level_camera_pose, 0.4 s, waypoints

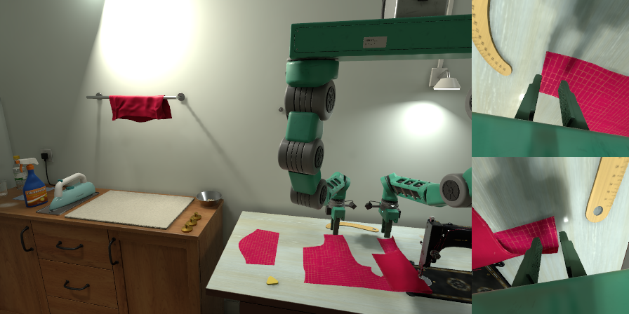R 666 661 1119, 1 100 -2, 20 1 98, 32. L 449 665 1154, 0 100 0, -9 0 -100, 32. Base. Camera 1448, 0 25 97, 100 1 0
R667665530501600498520501598032 L612666539500600500491500400032 B500500500

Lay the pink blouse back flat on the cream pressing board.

R667672529501600499520501598032 L613672539500600500491500400032
